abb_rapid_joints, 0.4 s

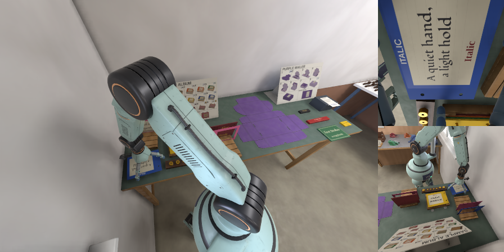R joints -15 37 113 -4 25 75, 426 121 32, 0 0 -100, 55 -84 0, 142, tips 0 -98 136, 86 50 136, -86 50 136. Torso joints 302. Base. Head -43 50. Camera 26 157 731, 47 -45 -76, -69 -73 0
MoveAbsJ [-15.2,36.6,113.0,-3.9,24.9,75.4], vmax, fine, tool0;
g_MoveTo 142.1;
Set_thumb [0.0,-98.4,135.9];
Set_index [85.7,49.6,135.9];
Set_middle [-86.1,49.7,135.8];
Set_torso [302.0];
Set_base [0.0,0.0,0.0];
Set_head [-43.4,49.6];

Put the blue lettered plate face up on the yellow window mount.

MoveAbsJ [-15.1,38.4,112.3,-3.4,23.9,73.6], vmax, fine, tool0;
Set_thumb [0.0,-91.0,140.3];
Set_index [76.6,44.1,142.7];
Set_middle [-77.2,44.3,142.4];
Set_head [-43.3,49.5];
